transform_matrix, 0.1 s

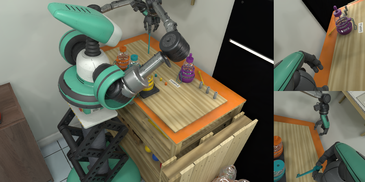R 427 79 1253, 0 0 -100, 67 74 0, 4, tips 15 33 124, 16 59 126, 6 44 66, -10 42 58, -22 41 53. L 630 328 1095, 0 0 -100, -64 77 0, 40, tips 15 -19 124, 23 -74 125, 6 -74 125, -10 -40 66, -21 -39 59. Base. Camera -330 -858 1848, 44 61 -66, 82 -57 2
right matrix: -0.739 0.674 0.000 0.427 0.674 0.739 0.003 0.079 0.002 0.003 -1.000 1.253; gripper: 0.004; thumb: 0.015 0.033 0.124; index: 0.016 0.059 0.126; middle: 0.006 0.044 0.066; ring: -0.010 0.042 0.058; little: -0.022 0.041 0.053
left matrix: -0.767 -0.642 0.001 0.630 -0.642 0.767 -0.003 0.328 0.001 -0.002 -1.000 1.095; gripper: 0.040; thumb: 0.015 -0.019 0.124; index: 0.023 -0.074 0.125; middle: 0.006 -0.074 0.125; ring: -0.010 -0.040 0.066; little: -0.021 -0.039 0.059
base: 0.000 0.000 0.000

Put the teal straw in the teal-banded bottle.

right matrix: -0.762 0.648 0.000 0.398 0.648 0.762 0.003 0.115 0.002 0.002 -1.000 1.254; gripper: 0.000; thumb: 0.016 0.040 0.123; index: 0.017 0.053 0.124; middle: 0.006 0.044 0.065; little: -0.021 0.041 0.052
left matrix: -0.767 -0.642 0.000 0.630 -0.642 0.767 -0.003 0.327 0.001 -0.002 -1.000 1.095; thumb: 0.015 -0.020 0.124; index: 0.023 -0.075 0.125; ring: -0.011 -0.040 0.066; little: -0.021 -0.040 0.060
